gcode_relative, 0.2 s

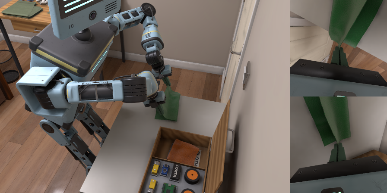R 428 77 61, 40 6 -92, 91 12 40, 2. L 410 312 56, 40 12 -91, -90 -12 -42, 2. Base. Camera 642 -878 1096, -22 69 -69, 96 29 -2

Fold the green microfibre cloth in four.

T1 G91 G1 X-4.1 Y-1.1 Z-8.9 A0.1 B-2.1 C-0.1 S0.0
T2 G91 G1 X-4.5 Y0.1 Z-7.9 A0.4 B-2.6 C0.0 S0.5
